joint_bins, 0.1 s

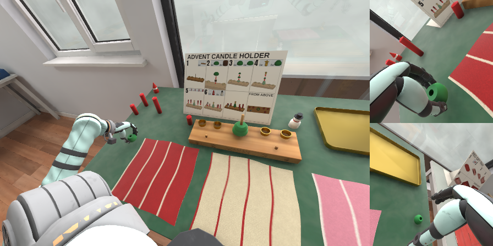R joints 52 36 16 95 66 -130 58, 610 -400 162, 0 0 -100, 97 -26 0, 81, tips 13 -10 103, 18 89 104, 3 90 105. L joints -27 37 55 124 89 -89 24, 262 561 49, 0 0 -100, -96 -29 0, 35, tips 13 -15 104, 18 -62 105, 3 -63 105. Torso joints 158. Base. Head 42 36. Camera 181 59 511, 44 54 -72, 65 -74 -16

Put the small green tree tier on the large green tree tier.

128 128 128 128 128 128 128 255 128 128 128 128 128 128 128 128 128 126 139 129 133 133 125 142 65 128 128 128 128 128 128 128 128 128 128 128 128 128 128 128
